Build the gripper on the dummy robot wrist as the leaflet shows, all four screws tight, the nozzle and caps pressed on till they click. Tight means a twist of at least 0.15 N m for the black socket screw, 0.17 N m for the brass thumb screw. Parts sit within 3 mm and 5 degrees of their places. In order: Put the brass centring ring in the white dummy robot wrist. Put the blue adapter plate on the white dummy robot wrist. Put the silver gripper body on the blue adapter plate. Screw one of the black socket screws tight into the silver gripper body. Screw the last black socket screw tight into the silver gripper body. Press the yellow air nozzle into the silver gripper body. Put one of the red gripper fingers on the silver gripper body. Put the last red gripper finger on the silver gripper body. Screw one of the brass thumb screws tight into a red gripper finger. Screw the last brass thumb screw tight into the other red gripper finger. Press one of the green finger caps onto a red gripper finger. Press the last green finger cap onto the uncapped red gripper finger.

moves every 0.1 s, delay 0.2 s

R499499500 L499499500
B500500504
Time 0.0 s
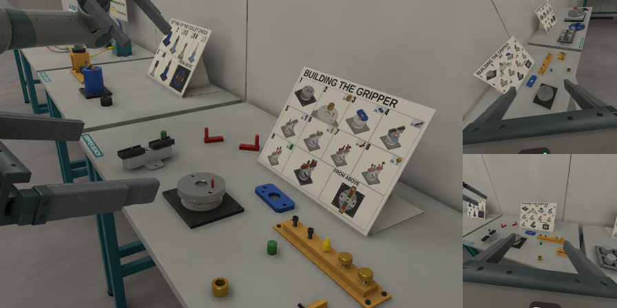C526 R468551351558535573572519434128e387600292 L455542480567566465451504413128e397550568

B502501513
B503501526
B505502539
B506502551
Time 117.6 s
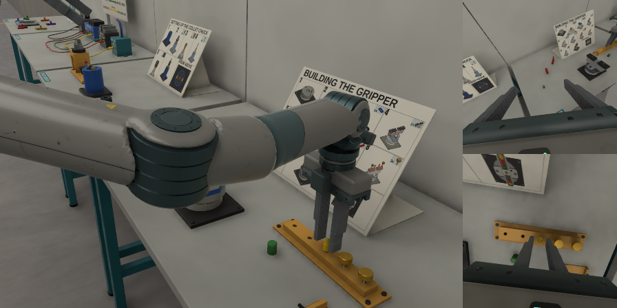C526 R547630414500600500550500414032e481555360 L398542556574566514515504401128e297550588

hold
R499499499500500500468
hold
hold
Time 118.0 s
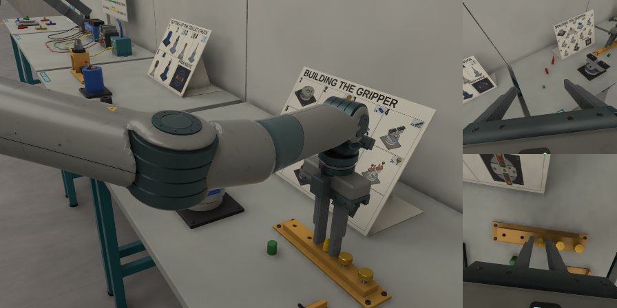C526 R547632414500600500550500414031e481556360 L398542556574566514515504401128e297550588

hold
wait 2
R499494499
R499487500
R498471501
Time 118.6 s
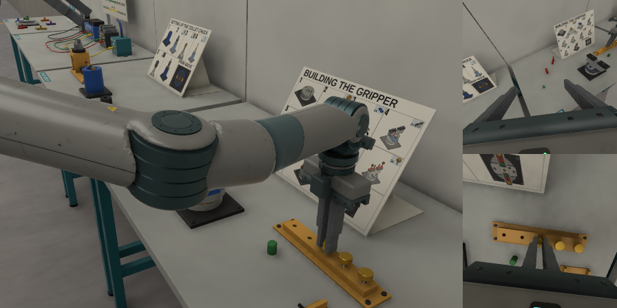C526 R547632414500600500550500414012e481556360 L398542556574566514515504401128e297550588

R494457504
R482448514
R466447525
R453451535
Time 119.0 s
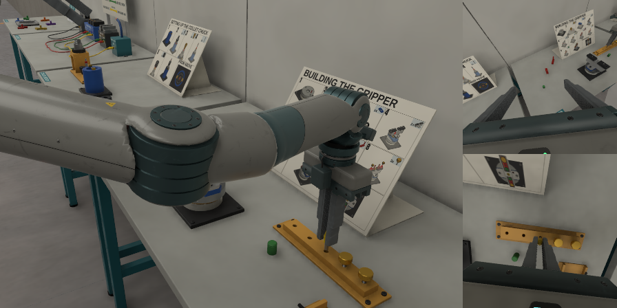C526 R547626415500600500550500414012e482553359 L398542556574566514515504401128e297550588

R445456541e502482501
R441462545e503486508
R438467547
R436472548
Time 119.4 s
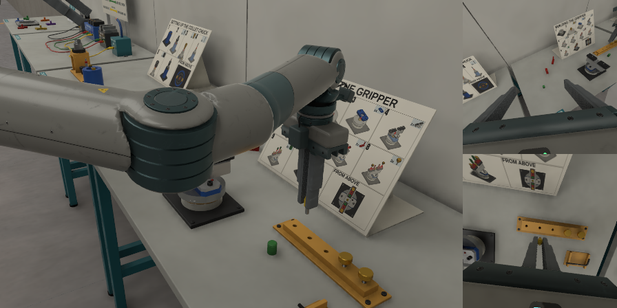C526 R535610424501600500550499414012e482547357 L398542556574566514515504401128e297550588

R435476549
R434480549
R434484550
R434490550
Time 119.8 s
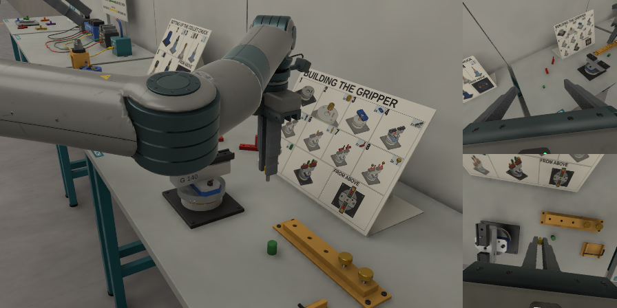C526 R516601439501600500550499414012e483544361 L398542556574566514516504401128e297550588

R434496550
R439505546
R447514540
R463519527
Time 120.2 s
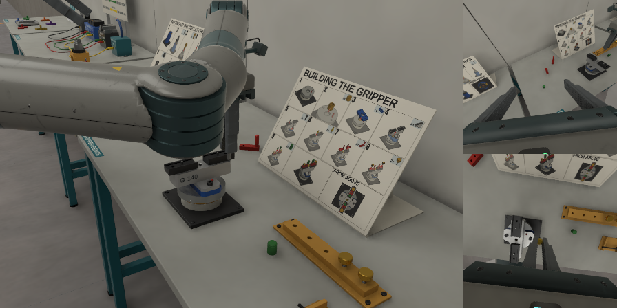C526 R496597455501600500550499414012e484544372 L398542556574566514516504401128e297550588

R478520515
R491515505
hold
hold
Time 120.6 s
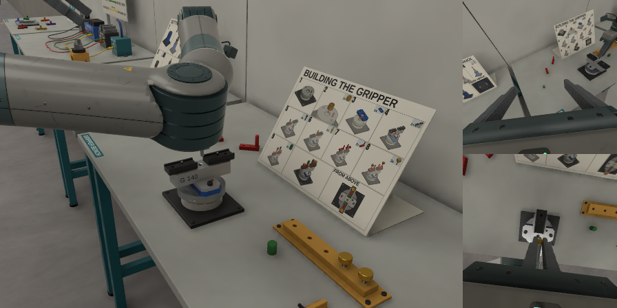C526 R482602465500600499550499414012e484548381 L397543556574566514516504401128e297550588

hold
hold
hold
hold
hold
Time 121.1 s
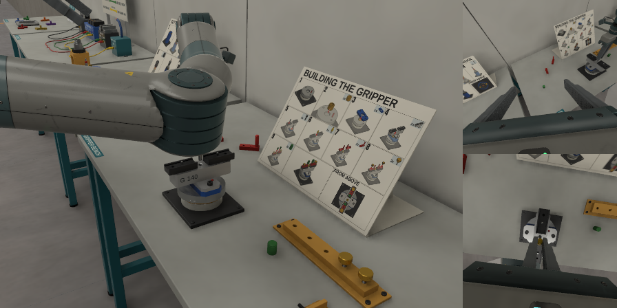C526 R482604466500600500550500414012e484549382 L397542556574566514515504401128e297550588

R500499498
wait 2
R500502498500499500500
R500506498
R500508498
R500508498
R499508498
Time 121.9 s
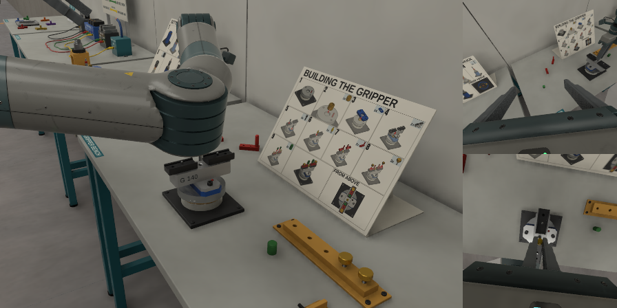C526 R482605466500600500551500414012e484549381 L397542556574566514515504401128e297550588

R499507498
hold
hold
R500502498
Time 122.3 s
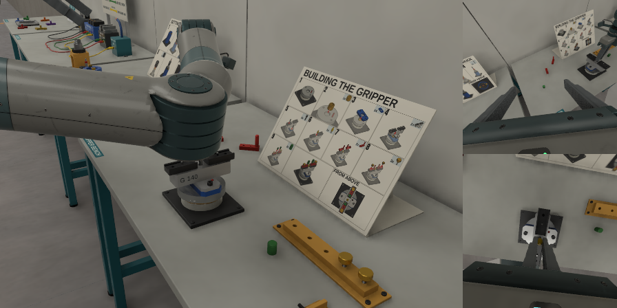C526 R482607466500600500551500414012e484551381 L398542556574566514515504401128e297550588

R500502498
hold
hold
hold
R499500498
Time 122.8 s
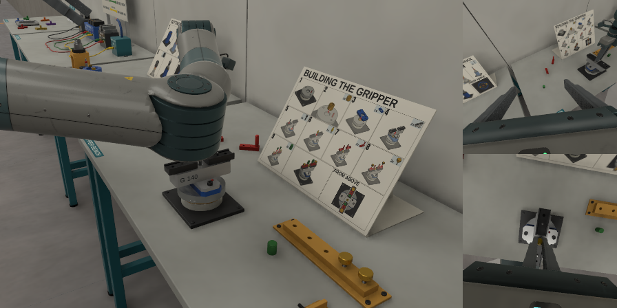C526 R482608466500600500551500414012e484551381 L397542556574566514516504401128e297550588

hold
hold
R500503498
R500506498
R500509498
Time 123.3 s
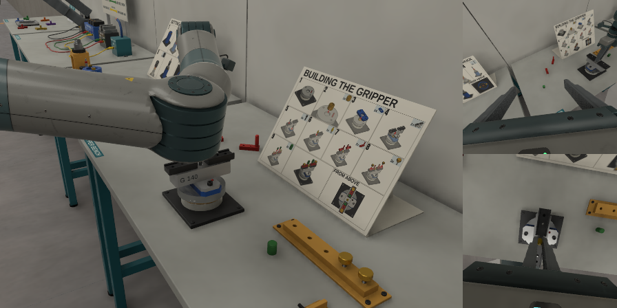C526 R482608466500600500551500414012e484551381 L398542556574566514515504401128e297550588

R500511498
R500511498
R500511498
R500511498
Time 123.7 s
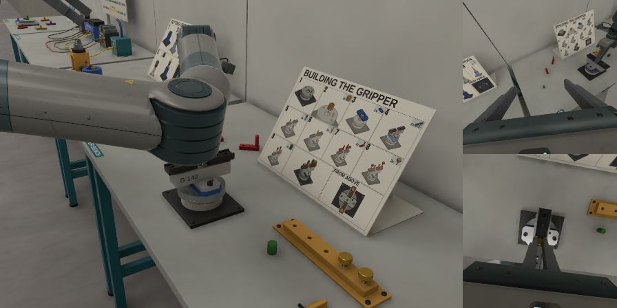C526 R482610466500600500551500414012e484552381 L397542556574566514515504401128e297550588

hold
hold
R500504498
R500502498
R500499498
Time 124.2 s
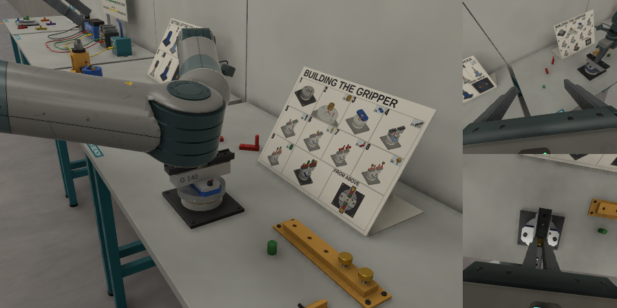C526 R482611466500600500551500414012e484553381 L397542556574566514515504401128e297550588

R499497498
hold
hold
hold
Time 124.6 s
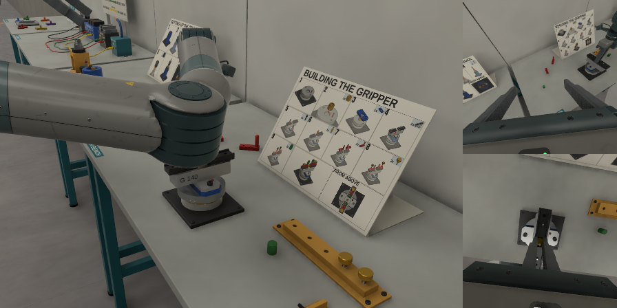C526 R482611466500600500551500414012e484553381 L398543556574566514515504401128e297550588

R499498498500500500514
R499499498500500500510
hold
hold
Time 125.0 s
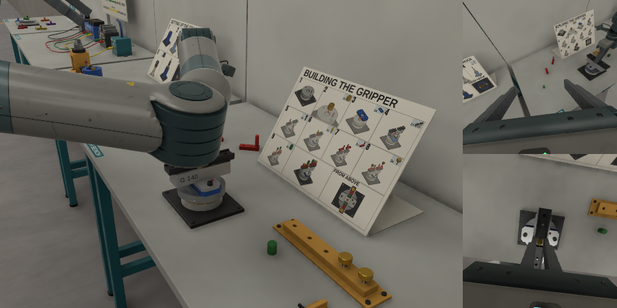C526 R482611466500600500551500414027e484553381 L398542556574566514515504401128e297550588

hold
hold
hold
hold
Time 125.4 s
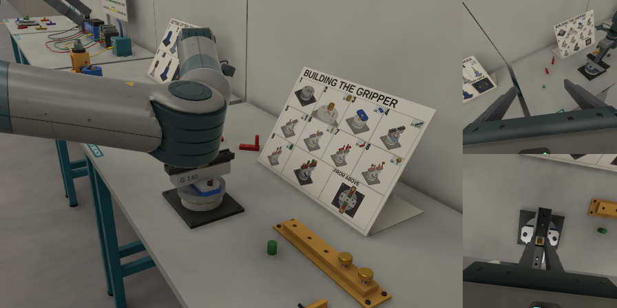C526 R482611466500600500551500414022e484553381 L398542556574566514515504401128e297550588

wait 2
R500494498
R500487499e502489501
R500471505501499499500e503481506
R499458514502497497540e503475515
R499457536505491492540
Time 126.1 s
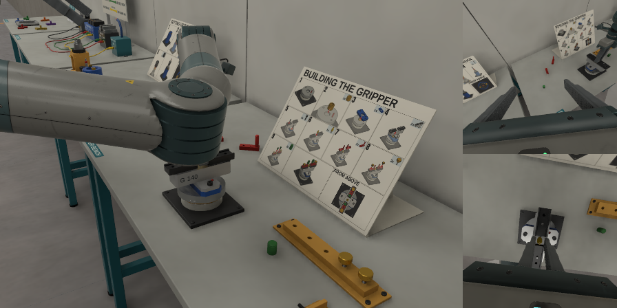C526 R482609466500600500551500414022e484552381 L398542556574566514515504401128e297550588

R499465557509485487540
R499477574513480483539
R499485582517477481500
R498490585520475480500
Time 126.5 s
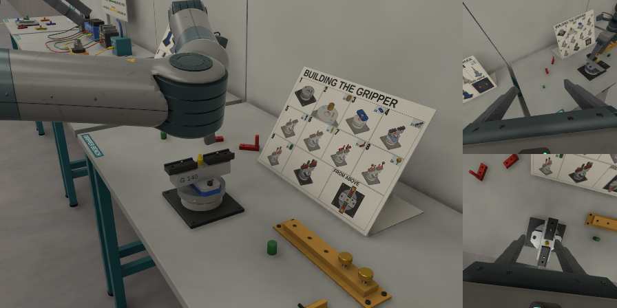C526 R482598477508599506559500420092e485545388 L397542556574566514516504401128e297550588

R497494586522474481500
R496501585523474482500
R495508584524475484500
R494520579525475486500
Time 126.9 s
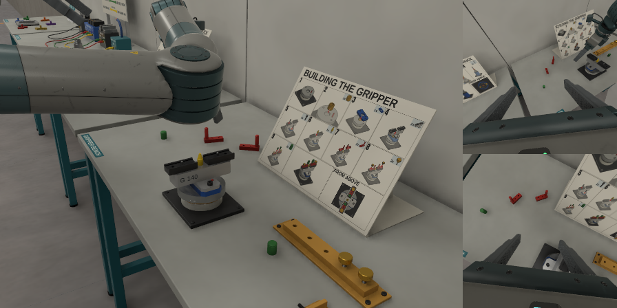C526 R481595504523593529578500438102e483545400 L397542556574566514516504401128e297550588

R494529574526475487500e489548508
R494540566527475489500e488554499
R494547559527475491500
R494550552524478493500
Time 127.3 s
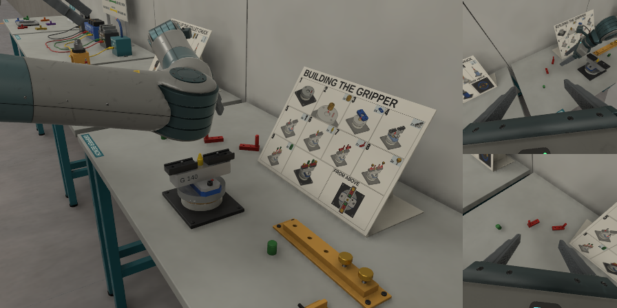C526 R480601529524578557592500461102e480555407 L397543556574566514516504401128e297550588

R496548546520482495500
R498539536514488497500
R500528526
R500516514505498499500
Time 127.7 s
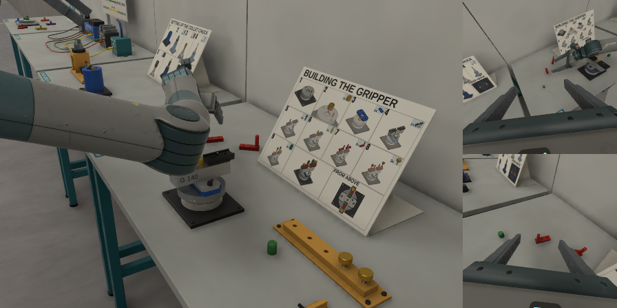C526 R478616546513561578599500484102e475571408 L398542556574566514516504401128e297550588

R500507506
hold
hold
hold
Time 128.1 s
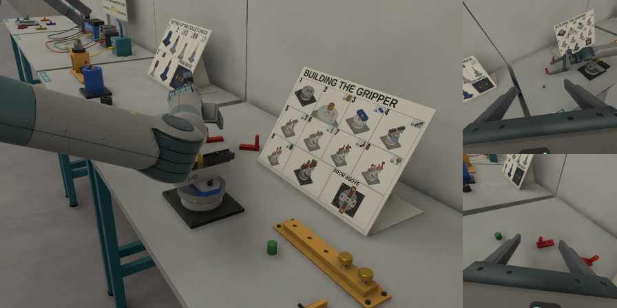C526 R478622551511556582599500487102e472576411 L397542556574566514516504401128e297550588

hold
R501502501
R502505503500499500460
R503512509500499500460
R504517514500498500460
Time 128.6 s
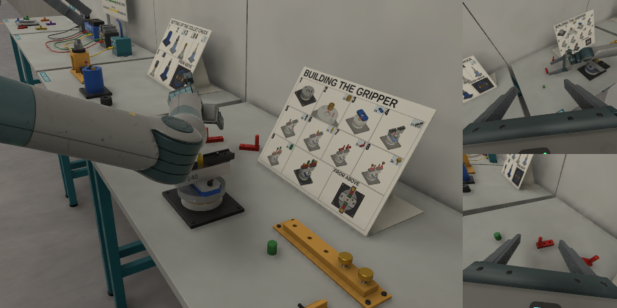C526 R479622552511556582599500487102e472577411 L397542556574566514515504401128e297550588

R503521518500499500466
R503520518500499500500e491498525
R502516515e492498522
R501510510e494498517
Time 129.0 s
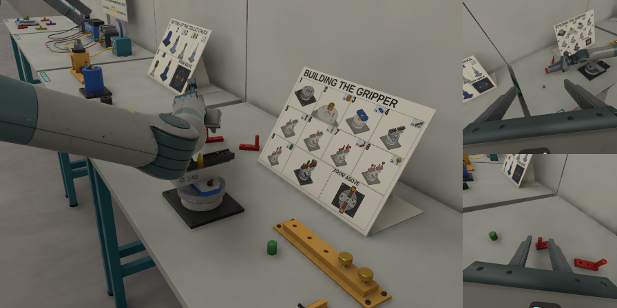C526 R480628556509556582599500489038e470577416 L397542556574566514516504401128e297550588

R500505505e495501510
hold
hold
R500499499500500500462
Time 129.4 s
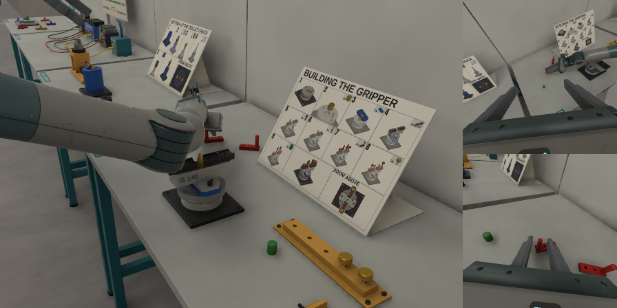C526 R480631560509556582599500489038e468577421 L397542556574566514516504401128e297550588

hold
hold
hold
hold
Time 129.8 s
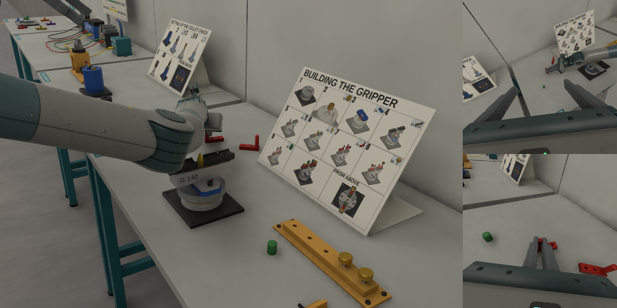C526 R480632560509556582599500489010e468577421 L397542556574566514515504401128e297550588

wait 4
R498498499
hold
hold
R499499498
hold
hold
R499493498
R499486497
R500472490
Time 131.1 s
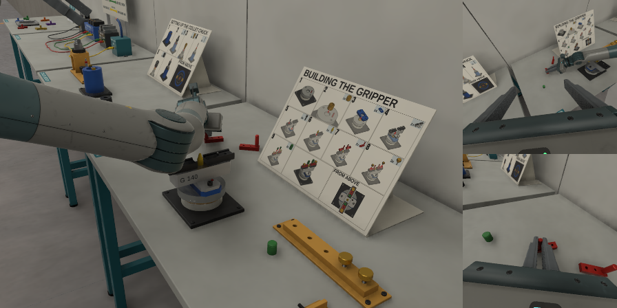C526 R480632560509556582599500489010e468577421 L397542556574566514515504401128e297550588

R501460479500499500500
R503451463500496500500
R503448448500494500500e530465449
R504450435500492500500
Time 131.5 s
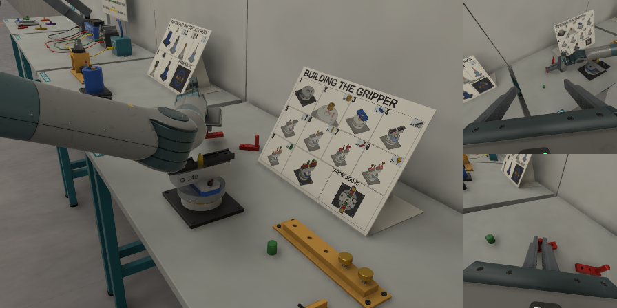C526 R480626558509556582599500489010e470575418 L397543556574566514515504401128e297550588

R503454428500491500500
R504459424500491501500
R504463422500491501500
R504466421500491501500e510469423
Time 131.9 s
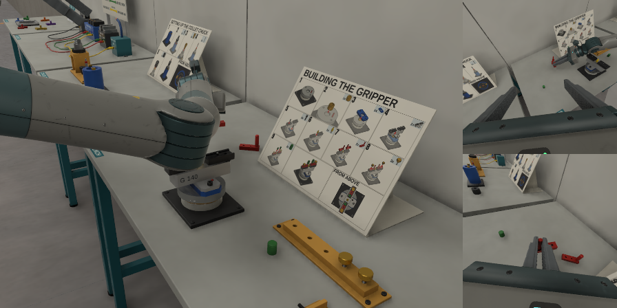C526 R482610541504556583600499495010e479565400 L398542556574566514515504401128e297550588

R504470419500490500500e505470424
R504473418500490500500
R505478416500490500500
R505482416500491501500
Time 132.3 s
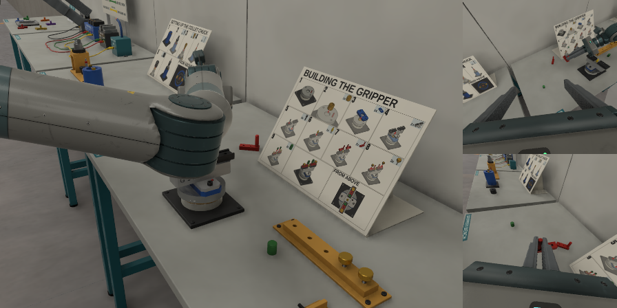C526 R484599517497556583600500504010e483556376 L398542556574566514515504401128e297550588

R505486416500491501500
R505492420500492501500
R504499428500494500500
R503507447
